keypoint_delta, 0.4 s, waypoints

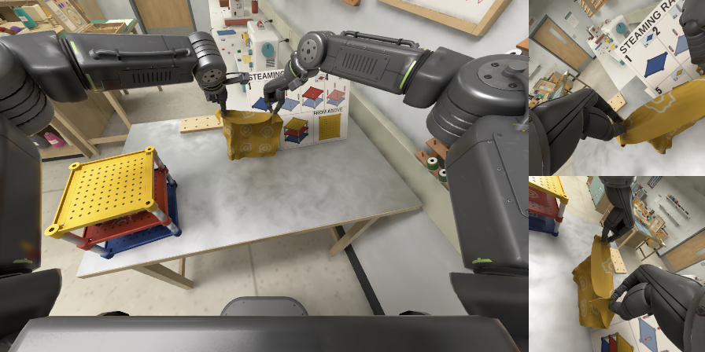R 29 326 508, 0 100 0, -82 0 57, 0, tips 11 34 103, 14 45 104, 6 38 53, -8 36 47, -18 35 43. L -124 326 507, 0 100 0, 19 0 -98, 0, tips 12 -34 105, 14 -45 106, 5 -38 53, -8 -36 47, -18 -35 43. Base. Head 0 52. Camera 562, 0 79 61, 100 0 0

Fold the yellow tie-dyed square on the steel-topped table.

R524527486501501500501501500t503506498i501494498m500500500r500499500l500499501 L524528486501500501500500501t502488496i502513495m500500500r500500500l500500500 B500500500 E500500
